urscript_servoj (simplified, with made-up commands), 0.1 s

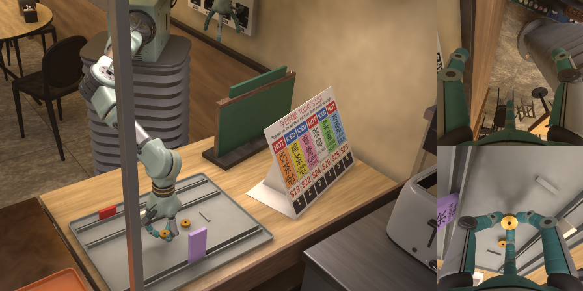R joints 60 93 -93 67 -94 71 -2, 251 -734 44, 0 0 -100, -67 74 0, 25, tips 0 -22 145, 17 10 145, -17 10 145. L joints -25 130 34 142 -85 75 -45, 299 260 289, 0 0 -100, 0 -100 0, 142, tips 0 82 147, 71 -41 147, -71 -41 147. Torso joints 455. Base. Camera 457 -1698 974, -6 84 -54, 99 10 5
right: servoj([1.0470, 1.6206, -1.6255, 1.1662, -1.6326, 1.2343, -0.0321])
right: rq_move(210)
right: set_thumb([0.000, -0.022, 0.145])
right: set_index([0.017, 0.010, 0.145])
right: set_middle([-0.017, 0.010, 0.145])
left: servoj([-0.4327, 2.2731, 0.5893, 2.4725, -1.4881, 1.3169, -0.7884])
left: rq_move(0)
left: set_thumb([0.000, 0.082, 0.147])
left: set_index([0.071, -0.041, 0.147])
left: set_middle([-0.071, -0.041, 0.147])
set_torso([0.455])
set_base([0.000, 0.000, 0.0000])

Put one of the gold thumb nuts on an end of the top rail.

right: servoj([1.1631, 1.7155, -1.5606, 1.4203, -1.8466, 1.4049, 0.0887])
right: rq_move(237)
right: set_thumb([0.000, -0.019, 0.144])
right: set_index([0.014, 0.007, 0.144])
right: set_middle([-0.014, 0.008, 0.144])
left: servoj([-0.4322, 2.2729, 0.5869, 2.4728, -1.4887, 1.3150, -0.7884])
